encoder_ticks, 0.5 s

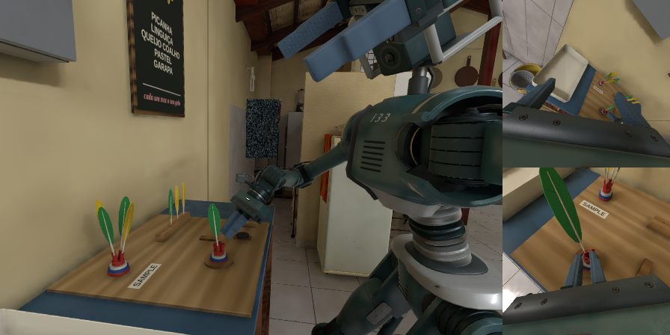R joints 47 35 -68 119 29 -64 -153, 468 -24 98, 58 43 -69, 71 -68 17, 14. L joints 87 111 -29 133 108 -80 -124, 302 378 467, 82 -3 -57, 22 -91 36, 110. Torso joints 374. Base. Camera 314 648 396, 13 -98 -16, -99 -14 3
2587,2451,1272,3401,2377,1317,312,14,3036,3315,1719,3565,3277,1135,635,110,374,0,0,2048

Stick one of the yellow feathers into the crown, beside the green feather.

2545,2551,1335,3367,2388,1422,323,22,3037,3317,1717,3566,3276,1137,634,110,375,0,0,2048
